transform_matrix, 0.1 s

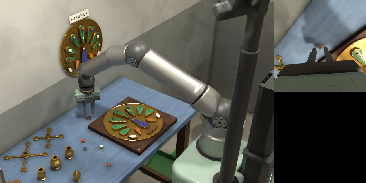R 673 61 43, 0 0 -100, -62 -79 0, 27. Camera -382 1093 1124, 50 -67 -55, -80 -60 0
matrix: 0.788 -0.615 -0.003 0.673 -0.615 -0.788 0.002 0.061 -0.004 0.000 -1.000 0.043; gripper: 0.027

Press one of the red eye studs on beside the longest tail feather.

matrix: 0.786 -0.618 0.000 0.673 -0.618 -0.786 0.004 0.061 -0.002 -0.003 -1.000 0.040
